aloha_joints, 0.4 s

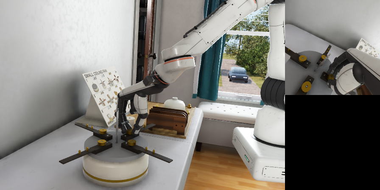R joints -27 9 121 -70 50 87, 586 133 126, 5 -4 -100, 84 -54 7, 12, tips 17 49 175, 34 82 177, 8 83 176, -14 58 83, -30 58 75. Torso joints 417. Base. Camera 479 927 432, 9 -97 -23, -99 -10 5
[-0.467, 0.158, 2.106, -1.216, 0.865, 1.527, 0.09, 0.017, 0.049, 0.175, 0.034, 0.082, 0.177, 0.008, 0.083, 0.176, -0.014, 0.058, 0.083, -0.030, 0.058, 0.075, 0.417, 0.000, 0.000, 0.000]

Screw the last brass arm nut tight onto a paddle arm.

[-0.525, 0.325, 1.878, -1.183, 1.316, 1.631, 0.00, 0.027, 0.078, 0.165, 0.031, 0.070, 0.173, 0.008, 0.071, 0.171, -0.014, 0.060, 0.080, -0.030, 0.059, 0.072, 0.417, 0.000, 0.000, 0.000]
